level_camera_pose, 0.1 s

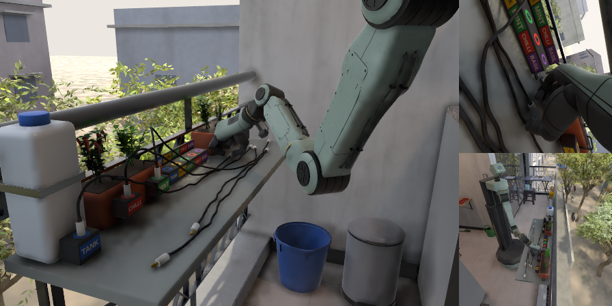R 0 361 1197, 2 88 47, -99 -3 10, 9, tips 22 36 128, 24 76 130, 8 52 90, -13 48 80. Base. Camera 371, 0 28 96, 100 0 0
R500590549502588547401497510009t500500500i500500500m500500500r500500500 B500500500

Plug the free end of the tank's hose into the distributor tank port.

Ri499501500
